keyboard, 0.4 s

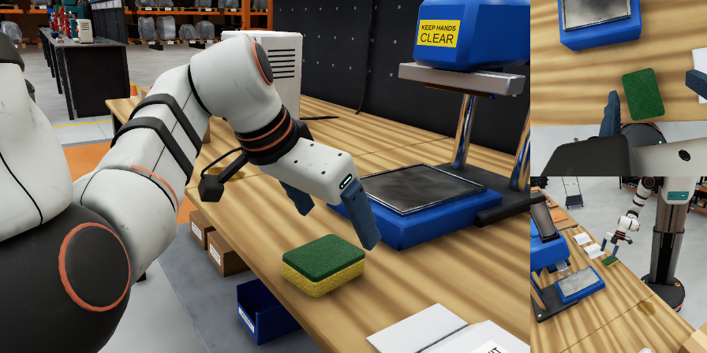R 57 231 476, 42 85 33, 62 0 -79, 96. Camera 1175, 0 37 93, 100 -1 0

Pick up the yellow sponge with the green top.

> a3 f13
